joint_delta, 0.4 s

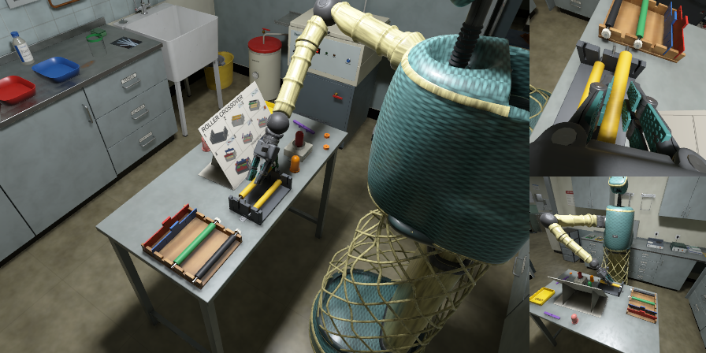R joints 99 33 44 119 40 9 40, 591 39 110, 11 69 -72, 99 -16 0, 24. Torso joints 848. Base. Camera 134 951 1105, 30 -65 -70, -91 -42 0

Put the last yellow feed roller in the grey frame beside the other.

R457502513477479503492476 B500500500
